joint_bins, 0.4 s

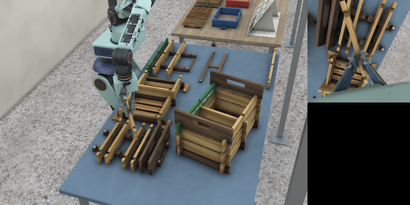R joints 35 55 -50 77 43 66 -33, 297 -536 947, 0 -2 -100, -82 -57 1, 11. Torso joints 373. Base. Camera 898 -1630 1944, -32 73 -61, 93 35 -7

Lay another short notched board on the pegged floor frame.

118 108 136 156 114 114 75 0 128 128 128 128
